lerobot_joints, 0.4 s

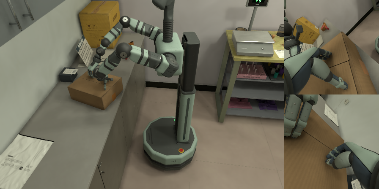R joints 115 19 43 84 18 -7 -56, 607 -65 936, 4 2 -100, 76 65 4, 0, tips 12 35 104, 18 47 105, 4 47 105, -10 48 102. L joints 124 3 6 87 -40 -33 -70, 502 48 934, 0 -5 -100, 7 100 -5, 81, tips 11 14 102, 18 -89 104, 4 -88 105, -11 -90 102. Torso joints 729. Base. Camera 247 1331 1895, 0 -77 -64, -100 4 -4
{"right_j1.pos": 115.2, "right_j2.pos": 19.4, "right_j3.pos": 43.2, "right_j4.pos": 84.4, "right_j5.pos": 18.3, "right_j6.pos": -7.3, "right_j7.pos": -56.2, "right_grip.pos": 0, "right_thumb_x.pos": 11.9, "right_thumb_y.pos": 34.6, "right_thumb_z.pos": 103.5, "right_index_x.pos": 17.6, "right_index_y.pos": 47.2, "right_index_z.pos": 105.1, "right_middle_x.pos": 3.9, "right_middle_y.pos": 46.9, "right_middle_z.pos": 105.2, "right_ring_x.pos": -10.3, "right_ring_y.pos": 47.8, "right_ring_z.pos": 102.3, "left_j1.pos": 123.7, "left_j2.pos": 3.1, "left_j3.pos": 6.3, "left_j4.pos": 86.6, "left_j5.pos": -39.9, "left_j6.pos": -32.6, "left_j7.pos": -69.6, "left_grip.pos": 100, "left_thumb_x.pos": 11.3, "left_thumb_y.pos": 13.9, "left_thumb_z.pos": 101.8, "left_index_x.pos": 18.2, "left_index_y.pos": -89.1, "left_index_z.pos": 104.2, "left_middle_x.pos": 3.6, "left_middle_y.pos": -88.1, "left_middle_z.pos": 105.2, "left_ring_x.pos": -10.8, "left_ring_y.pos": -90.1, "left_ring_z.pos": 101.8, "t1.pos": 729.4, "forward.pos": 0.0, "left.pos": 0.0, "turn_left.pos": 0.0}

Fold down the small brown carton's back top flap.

{"right_j1.pos": 119.3, "right_j2.pos": 22.3, "right_j3.pos": 42.8, "right_j4.pos": 87.5, "right_j5.pos": 19.7, "right_j6.pos": -9.3, "right_j7.pos": -55.5, "right_grip.pos": 33, "right_thumb_x.pos": 13.1, "right_thumb_y.pos": 16.9, "right_thumb_z.pos": 104.4, "right_index_x.pos": 17.6, "right_index_y.pos": 58.5, "right_index_z.pos": 105.1, "right_middle_x.pos": 3.4, "right_middle_y.pos": 58.2, "right_middle_z.pos": 105.2, "right_ring_x.pos": -10.3, "right_ring_y.pos": 58.3, "right_ring_z.pos": 102.3, "left_j1.pos": 123.1, "left_j2.pos": 3.1, "left_j3.pos": 6.4, "left_j4.pos": 86.6, "left_j5.pos": -39.8, "left_j6.pos": -32.4, "left_j7.pos": -69.7, "left_grip.pos": 94, "left_thumb_x.pos": 15.3, "left_thumb_y.pos": 4.1, "left_thumb_z.pos": 105.0, "left_index_x.pos": 18.2, "left_index_y.pos": -89.9, "left_index_z.pos": 103.7, "left_middle_x.pos": 3.6, "left_middle_y.pos": -91.9, "left_middle_z.pos": 105.2, "left_ring_x.pos": -10.8, "left_ring_y.pos": -89.9, "left_ring_z.pos": 101.8, "t1.pos": 728.6, "forward.pos": 0.0, "left.pos": -0.2, "turn_left.pos": 0.0}
